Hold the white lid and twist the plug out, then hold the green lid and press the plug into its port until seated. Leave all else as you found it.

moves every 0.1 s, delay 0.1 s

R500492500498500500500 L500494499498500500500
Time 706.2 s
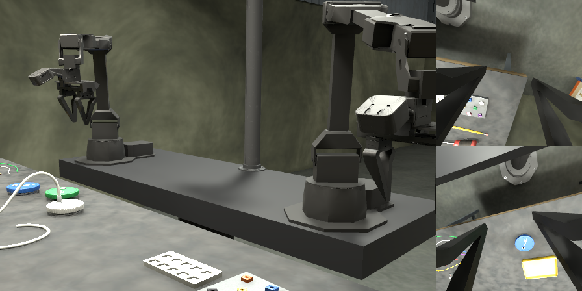C508 R408531546500600501570501428066 L563543392500600504570503429066

R501493496497499500500 L495493502497502501500
R502496490495497501496 L486491508496504503497
R504498482493495502500 L471491515496508505500
R506500476491494503497 L457488522495512507500
R507500472490493504500 L447489527495515509500
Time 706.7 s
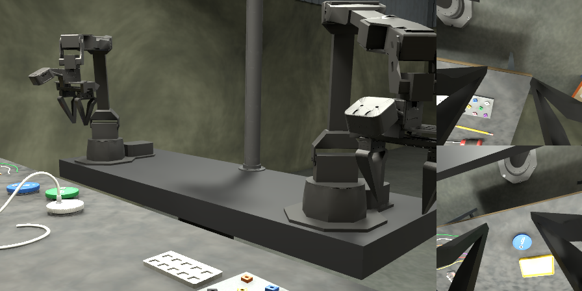C508 R408532545499600499571500430062 L560544394498600504568504427063

R508500470489492504497 L442490530495516510496
R508500469489492504500 L441492532495516511500
R507500469489492504497 L441492532495516511500
R506501469489492504500 L441493533495516512500
R506501469489492504500 L441493533496516512496
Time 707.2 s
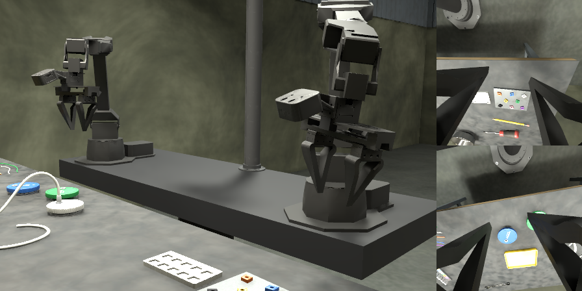C508 R410534534494599487578497438053 L538544406485599503550510414059

R507500469488492504500 L440494533496516512500
R507500469488491504495 L439495533496516511500
R507499469488491504500 L439495534496516511500
R507499469489492504497 L439495534496516512496
R507498470489492504500 L440498535497516512500
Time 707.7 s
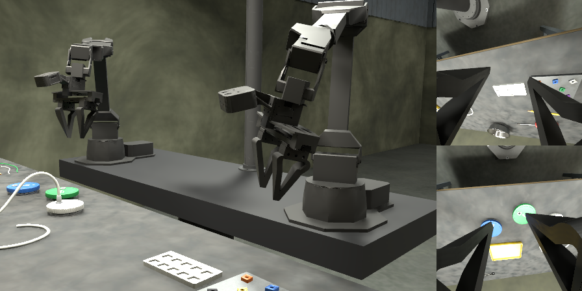C508 R412537524490596475585494447045 L516545419473596506529514405051

R507499470489492504497 L441503534499516511500
R507499470488492504500 L440504533499516511500
R507499469488492504497 L439502530498516511496
R507498469488492504500 L439502530498516511500
R507498469488491504500 L439500531498516511500
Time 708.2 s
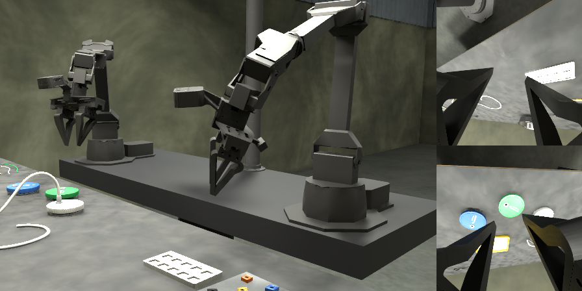C508 R413540514488592462590493456039 L494547431462592512507515401047

R506498469488492504500 L438499532498515512500
R506498469488492504495 L437499532498515512496
R506498469489492504500 L438499532498515512500
R506499470489492504497 L438499532498516512500
R506499470489492504500 L439499533498516512500
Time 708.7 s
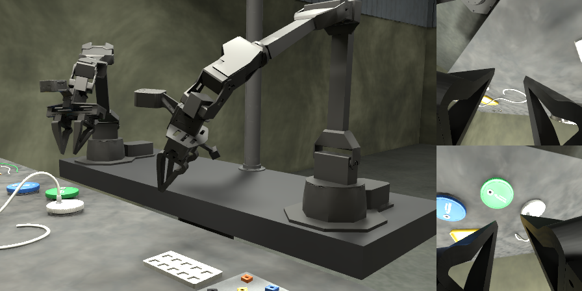C508 R415543503488586451594494466031 L472548444454586519484513402043

R506499471488492504500 L438500533499516512497
R505499471488492504500 L438500533499515512500
R502499471488492504500 L438501532499515512500
R501499470488492504500 L438501532499515512500
R501499470488492504500 L439501531499515512500
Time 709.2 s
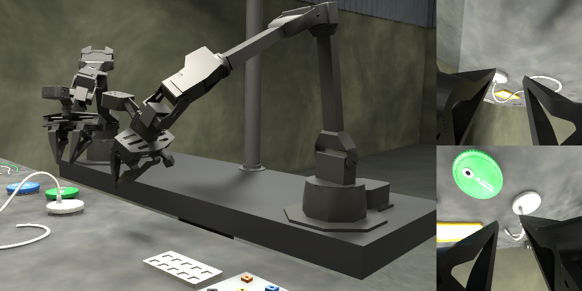C508 R416547494488579440597496476031 L450551456448580529462509408040

R501500471488492504500 L440502532499515512500
R502501472488492504500 L442504532499515512500
R502501475489493503500 L447506530499514511500
R501500479490495502500 L456507525499511510500
R500496484 L468504518499508508500
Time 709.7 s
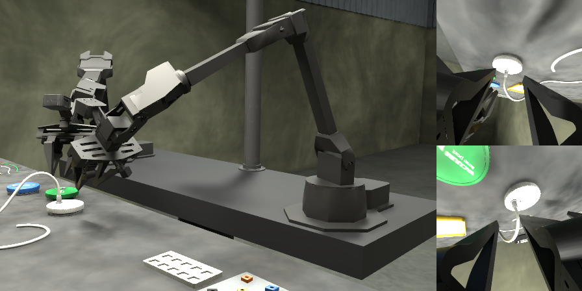C508 R417551485491571430599499487031 L430555468445573539444502417040

R499493489494498501500 L479500510
hold
hold
R500488496497500500496 L492492501
R504484500496499499500 L487496504501498502500
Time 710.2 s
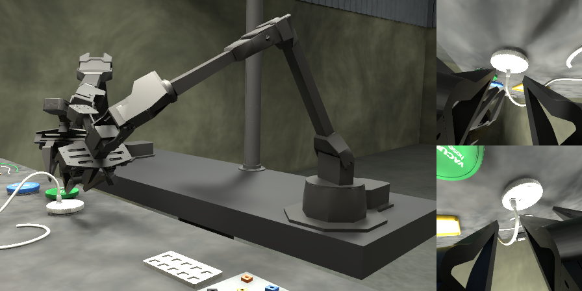C508 R417553483492568427599500489031 L425558472444572542439500420040

R509482502495498499496 L482502507502497501500
R512494497495497500500 L478507510503496501500
R512504490496497501500 L477510511504496502500
R507508485 L480510509
R502513483499499501500 L484509507503497502500
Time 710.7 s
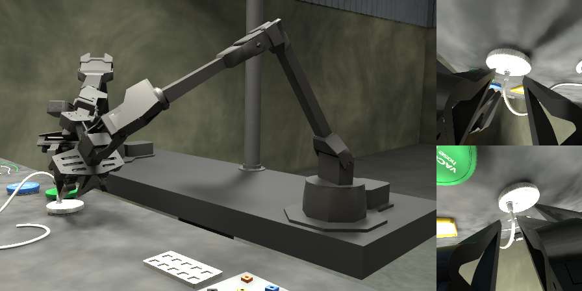C508 R419555482493567426600500491023 L420562475443571542442503418040

R499505484498499501500 L490510504501499501500
R498498485 L495511502501499500500
L498511501500500499500
hold
R498489494498500500500
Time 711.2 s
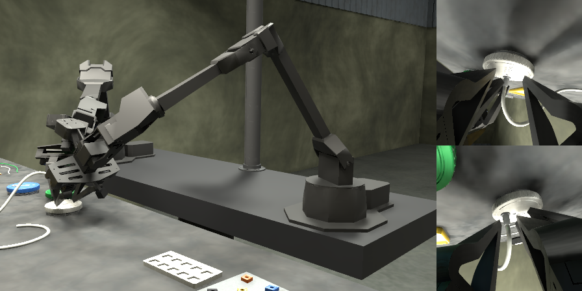C508 R420561478493567427600502492023 L418565476442569543444504417040

hold
hold
R499488496497500500477 L503521499499501496500
L507529498499500494500
L507531498
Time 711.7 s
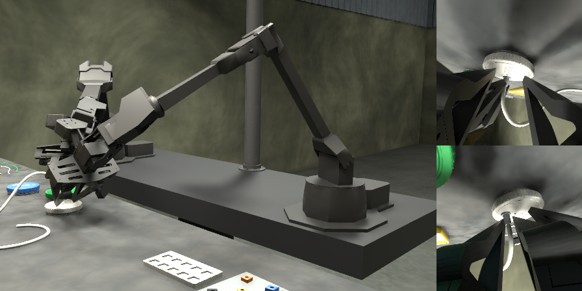C508 R419561478493568427600502492009 L418565476442569543444504417040

hold
L508532499
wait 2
R500475496496493500500
R499464496494487500500 L508531499500501493500
R498460496494482501500
R498461497493481500500
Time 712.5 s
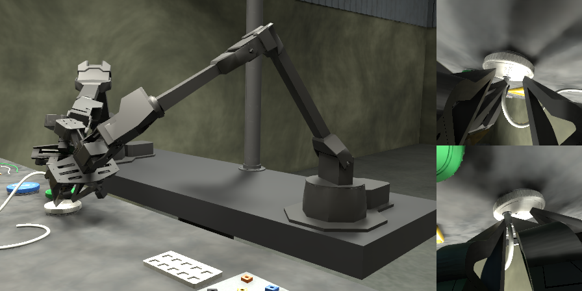C508 R418561477497568427600505501008 L418565476442569542445505417040

R498470496495481500500
R498478496496481500500
R499478495497481499500
R500474494496481499500
R501466492495481499500
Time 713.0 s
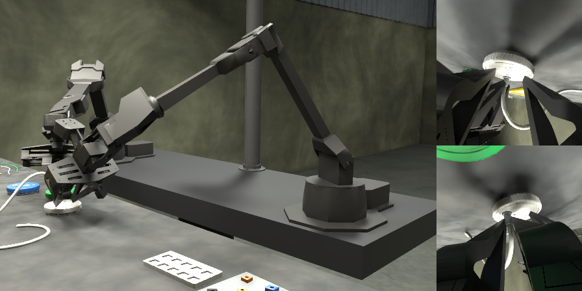C508 R417561478515569429596508528008 L418565476442569543445505417040

R502458492493482499500
R503451491492482498500
R503447491491484498500 L509532499
R502452496494488498500 L509531499499501494500
R498462501498494499500
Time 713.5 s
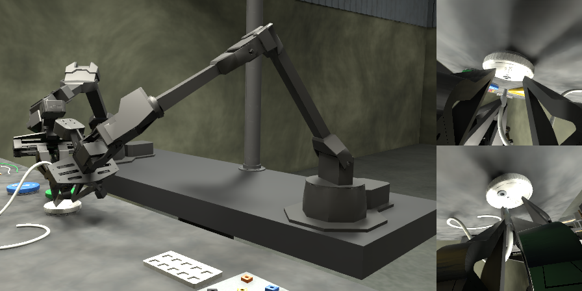C508 R418554477533567433586509551008 L418565476442569543445505417040

R497470502500498500500
hold
R499474498
hold
L508529499
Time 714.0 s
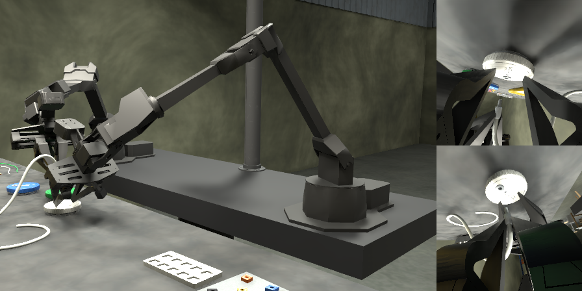C508 R417551478535569436584508554008 L418565476442569543445505417040

L505517499499500496500
L501502498499500499500
L497487498498500502500
R499476498 L494474498498499504497
R497472505495501499500 L496469501498498504500
R494468514495503499500 L498466508498497504494
R490466528494505499500 L495462521499495505500
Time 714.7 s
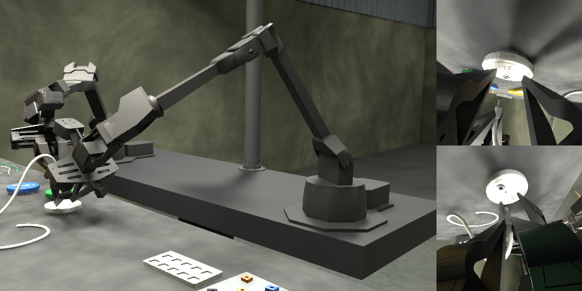C508 R417552478535569437584507554008 L418565476442570542445505416037

R486461537493507500500 L493461534499494505494
R484464546494507500500 L490463543499493505500
R483471550495508499500 L487467547499493505500
R483477552495508499500 L484478549499493505500
R484481550495508499500 L482488548499493504500
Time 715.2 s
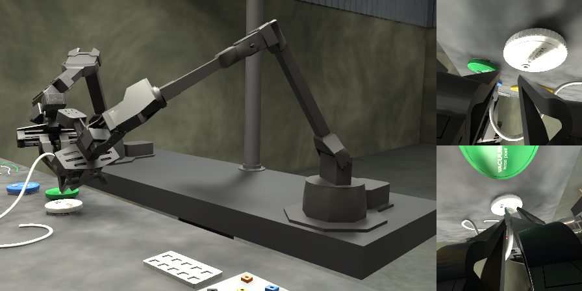C508 R414552490531570436587507549008 L416560485440570538452506413025

R486484541496507499500 L482492541499494504500
R489485531496506499500 L484495532499495504497
R492483518 L487497520
R495480509495503500500
L493492505
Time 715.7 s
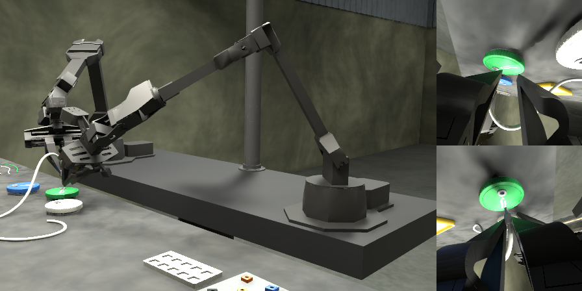C508 R409556508526570434591506542008 L412561501436570531460504408022

hold
hold
hold
R500488499497500501500 L490492504500500502500
R500499499499500501500 L486494507
R501504499500500502500 L484497509
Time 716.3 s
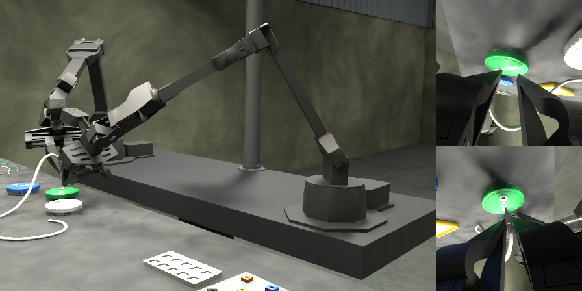C508 R409556509525570434591506541008 L411561502436570531460504408022

R501507499500500502500 L486501508
R502508499 L492507504500500501500
R502506499 L498512499500499499500
R502504500 L502516498500499498500
R502504500 L505521498500500497500
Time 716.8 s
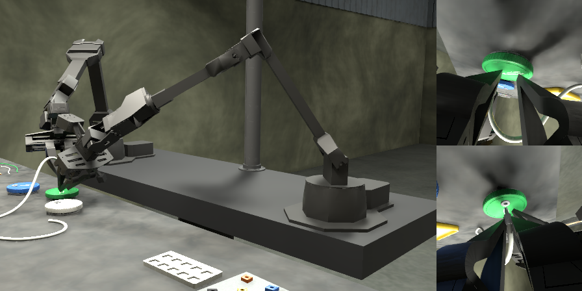C508 R409559509524571434591507541008 L408565504436571531460504408022

R501504501500500500500 L506522498500500496500
R501505501501500500500
R501504501 L507523498
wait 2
R499502500500500500500
R496500499
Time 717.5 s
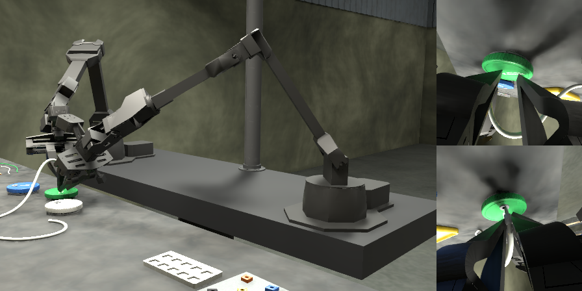C508 R409560509524571434591507541008 L408565504435570531461505408022

R494500499500501500500
R493501499
hold
hold
hold
hold
R493501499
R492502499
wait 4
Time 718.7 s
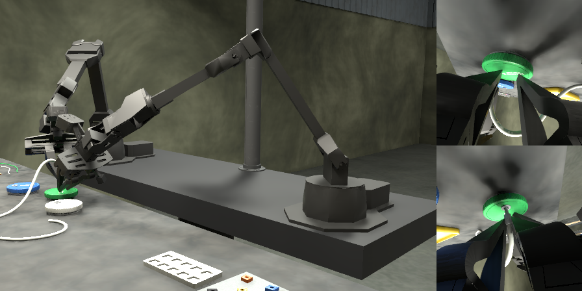C508 R408561509524571434591507541008 L408565504435570531461505408022

R498507501502500500500
R502514503503500500500
R503521505504500501500
R502526507505498501500
R501527507505492501500
R500527507506485501500
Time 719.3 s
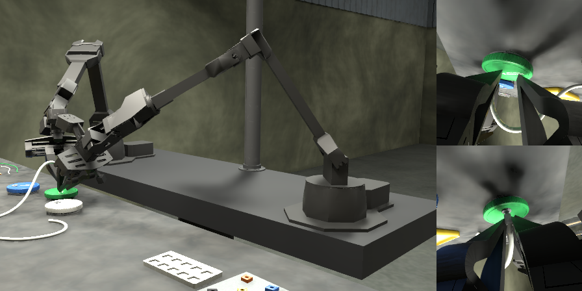C508 R408562509524572434591507541008 L408565504435570531461505408022

R500528507507480500500 L507522499
R500529507508478500500
R500526507508477500500
R500525507507478500500
R500524507506483501500
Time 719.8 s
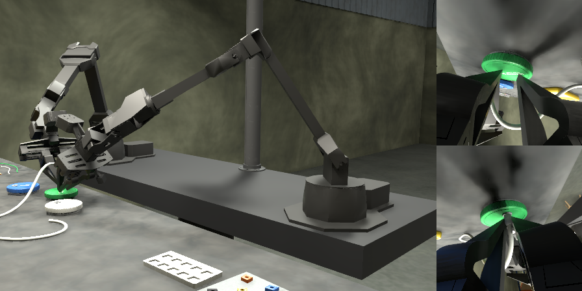C508 R408565509538574444578506562009 L408565504435570531461505408022

R500523507506489501500
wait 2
R500512503503499501500
R500501499500500500500
R500486496497501500500
R500473493494501500500
R500470492
